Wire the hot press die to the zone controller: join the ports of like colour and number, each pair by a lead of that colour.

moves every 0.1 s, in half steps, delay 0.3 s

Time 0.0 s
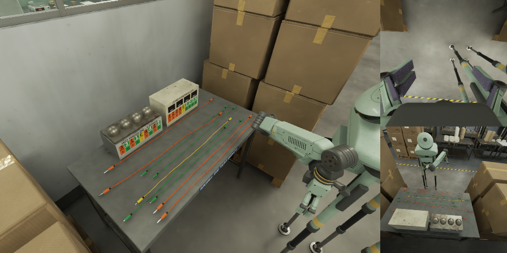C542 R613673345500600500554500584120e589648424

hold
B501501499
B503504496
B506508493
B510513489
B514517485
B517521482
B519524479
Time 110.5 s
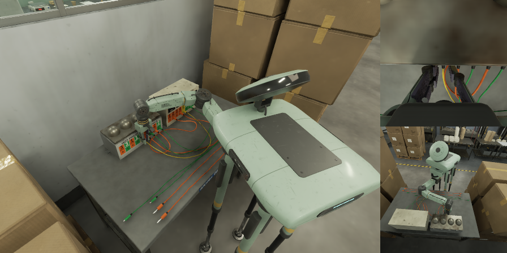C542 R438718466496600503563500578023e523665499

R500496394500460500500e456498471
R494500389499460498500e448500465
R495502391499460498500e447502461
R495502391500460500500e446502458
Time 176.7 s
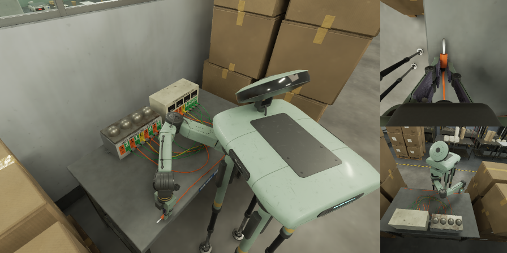C542 R478732358497600495423501564013e482673451

R468446532501534498500e519464522
R453468547500536500500
R444486558500536500500
R441494561500536500500
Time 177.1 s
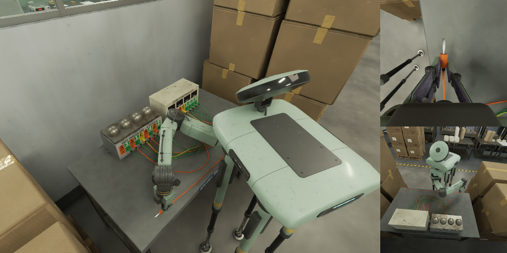C542 R476721360496600496431500572013e484667452

R439498562500538500500e520494538
R439496562501538502500
R439496562502538501500
R439496562502536501500
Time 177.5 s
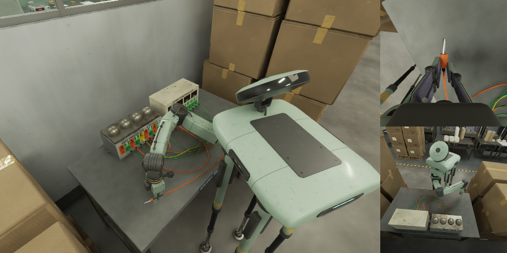C542 R465716371496600497452500588013e488665460

R440496564500536500500
R440496564500538500500e514496521
R443496561501538502500e513492515
R443496563501538502500e512492513
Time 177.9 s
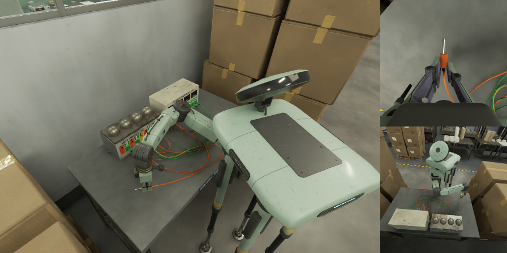C542 R452715384495600499478500598013e491664467

R446496566501536502500
R449498567500536500500
R454500570502538499500
R462500570502538499500e513496515
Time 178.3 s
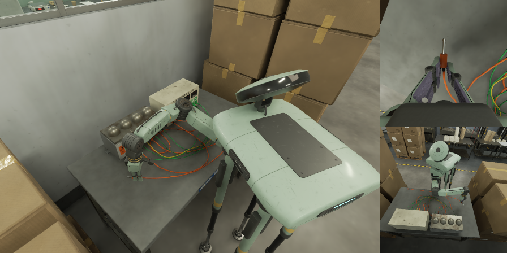C542 R439715398495600500506500600013e494664471

R472500575501538502500e519492523
R479504579501536502500e523496529
R479516579501536502500e518506526
R475526572500534500500e510514520
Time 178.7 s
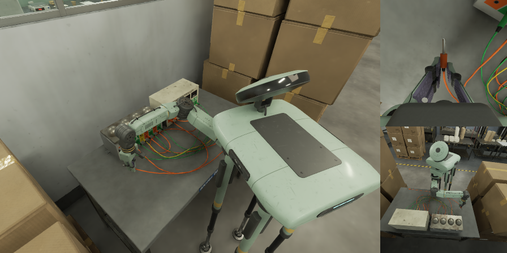C542 R429714412496600502533499594013e496664474

R472532554500528500500e500514508
R474530533502520499500
R485518513
hold
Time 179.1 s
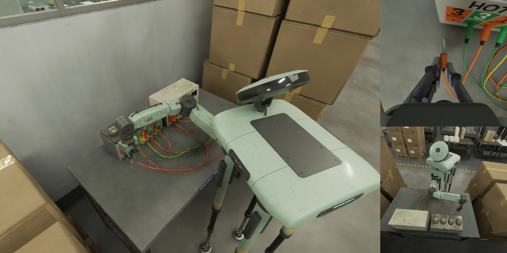C542 R424717428496600503557500582013e500665479

hold
hold
hold
hold
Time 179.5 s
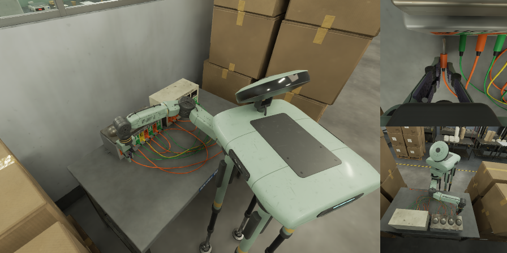C542 R421721433497600504564499577013e499667479

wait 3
R496498501
R491498505
R485500513
R478500519
R475500522
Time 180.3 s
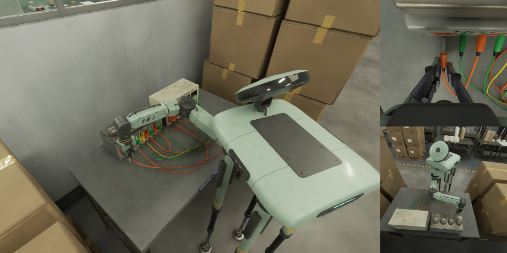C542 R420721433496600504564499577013e499667479

R475500520
R475500522501500502500
R477500519
R475500522
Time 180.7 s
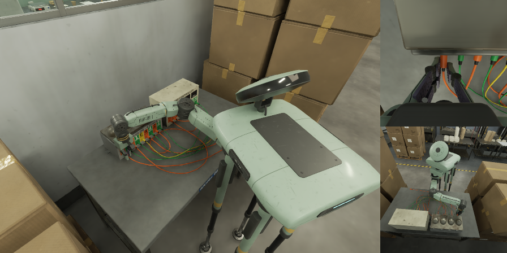C542 R416721437497600504564499577013e497668477

R480500516
R485500513
hold
hold
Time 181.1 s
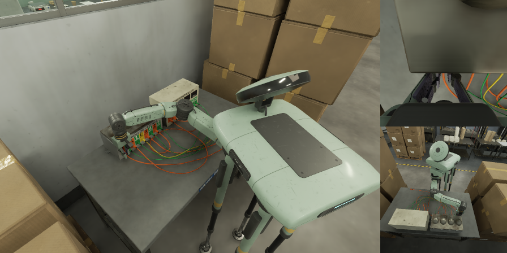C542 R413721439498600503564499577013e496669476

R495500504
R502500499
R501500498
hold
R501498498
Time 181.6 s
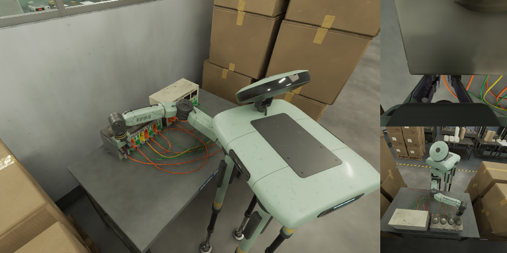C542 R413721439497600503564499577013e496669476

hold
R501498498500502500511
hold
hold
hold
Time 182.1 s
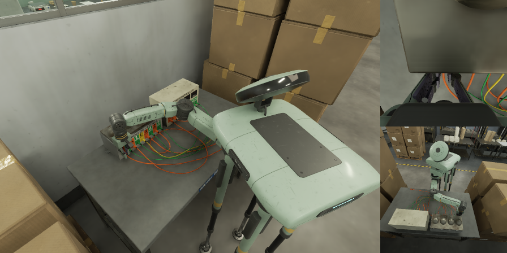C542 R413721439496600504564499577013e496669477

R500498500
R504480499e504486499
R512460497e508474500
R543452498500506500500e529466521
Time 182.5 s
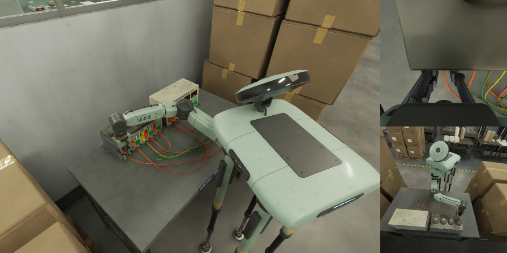C542 R414721438496600504564499577024e496669476

R576460505500514500520e553466545
R598476521500520500500e572472562
R606490534500524500500e582480567
R611498543500526500500e591482567
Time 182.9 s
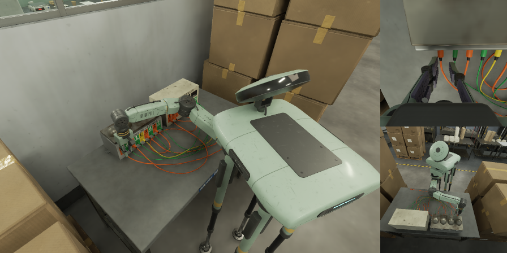C542 R420713438496600504567499575024e499664478

R609502543499526498500e592484558
R609502543499526498500e594486551
R609502543499526498500e592508552
R609500543499526498500e590526551
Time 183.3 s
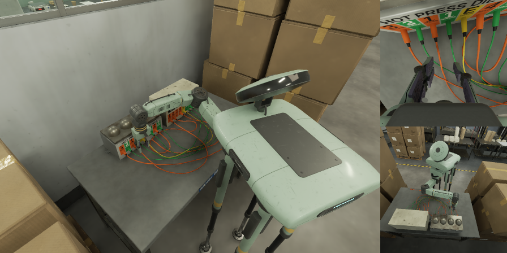C542 R442711445495600505578500562044e516659492

R609502543499528498500
R609502543501528498500
R611500543501526498500
R609500543499526498500
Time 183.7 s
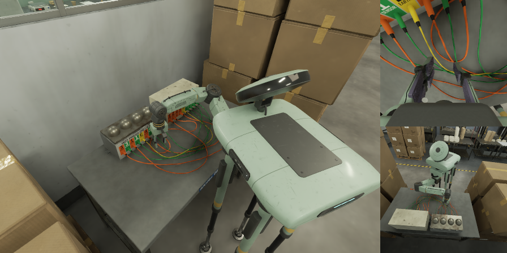C542 R464711454496600506588501547044e536660503

R609502543499528498500e624508509
R608502541501526498500e627494494
R608500541501526498500e635494483
R609500543499526498500e635508477
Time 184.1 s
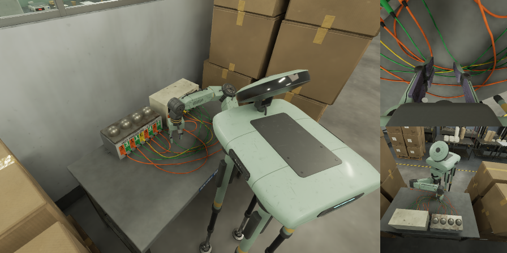C542 R487711463497600507596501529044e560662509

R609502543499526498500
R609502543501526498500
R608500541501526498500e630522445
R611500543499528498500e638502418
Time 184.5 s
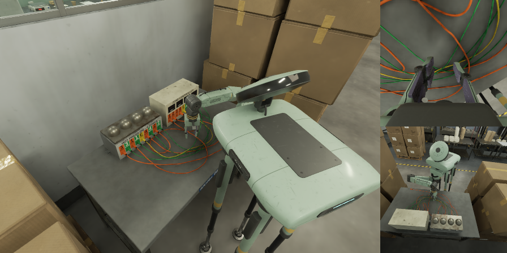C542 R510711472499600507599501510045e588662507

R611500543500528500500e633496398
R611500543502526499500e621496387
R608502541501526498500e602500387
R608502541501526498500e586496381
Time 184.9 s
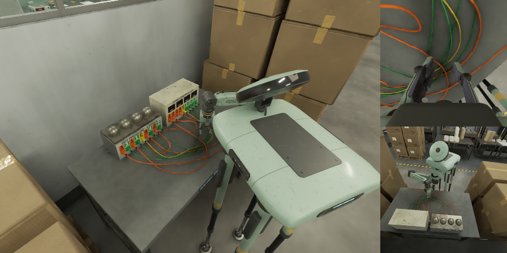C542 R533712481500600508600500490044e616667495

R609500543501526498500e573498380
R609498543501526498500e560506391
R609500543501526498500e544496393
R609500543500526500500e533496401
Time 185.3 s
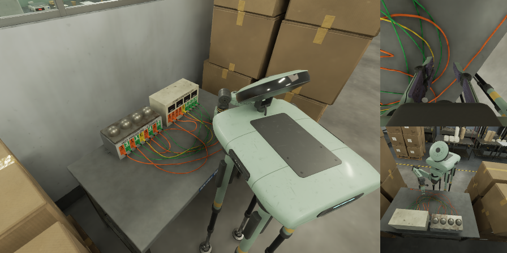C542 R556712490502600508596500472044e640667471

R606500542502526499500e525512422
R609500543501526498500e519514436
R608502541501526498500e508488435
R606510542501526498500e504482443
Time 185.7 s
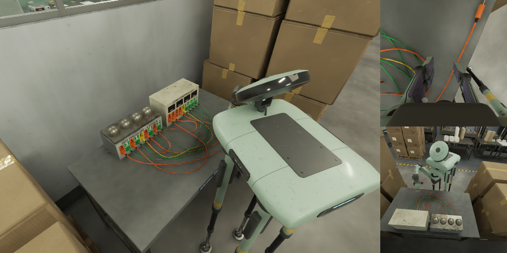C542 R578712499503600508589501454044e650667448

R599520540501524498500e504500463
R570532532501516498500e506516484
R539536520501510498500
R513524509
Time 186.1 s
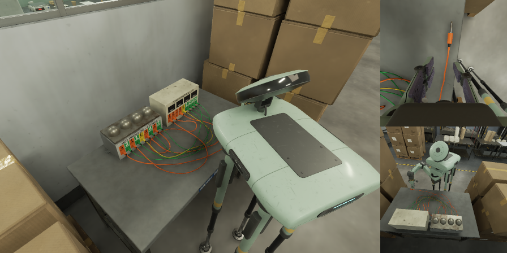C542 R601713508505600507579500439044e653667435

hold
hold
hold
hold
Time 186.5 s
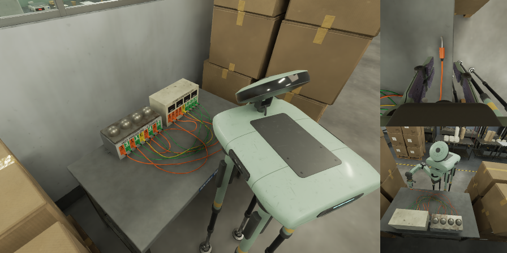C542 R609719512507600507575500434044e654671433

hold
hold
R499500502
hold
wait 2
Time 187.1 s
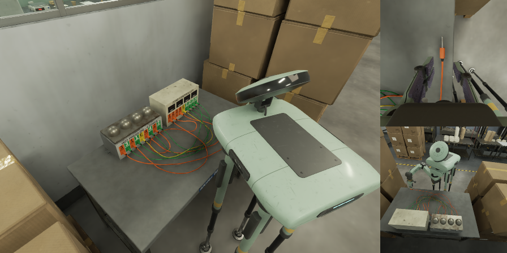C542 R608719512507599508575500434044e654671433

R500510500501500502482
R501524502
R501544504500498500500
R501556504
R501550502e504522501
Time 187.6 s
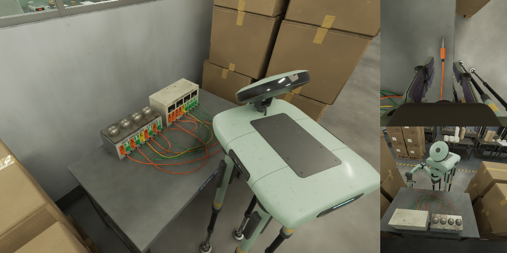C542 R608720512506600508575500434041e654671433

R501532502500500500474e503508497
R500516500
R501506502
R502502499
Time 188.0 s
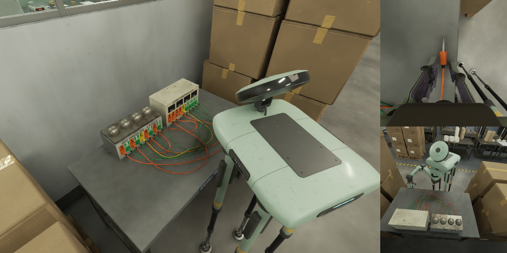C542 R608730513506600507575500434026e655676434

hold
hold
R499482498500498500500
R497460497500496500500
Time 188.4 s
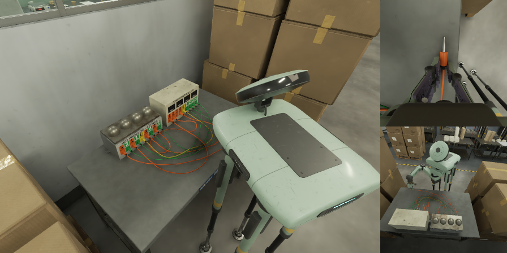C542 R608732513506600508575500434014e655677434

R487436500500486500500
R473426500500472500500
R447442503500464500500e489470533
R422468504498462501500
